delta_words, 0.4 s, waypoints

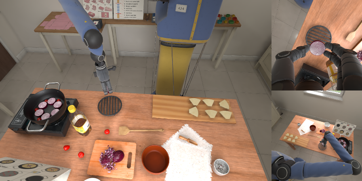R -212 777 675, 1 100 0, 37 0 -93, 46, tips 0 -34 176, 15 35 178, -15 34 178. Base. Camera 970, -2 77 64, 100 3 0

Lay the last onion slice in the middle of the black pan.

R left 139 up 25 near 26 tipleft 1 close 13t500505499i500496499m500496499 B500500500
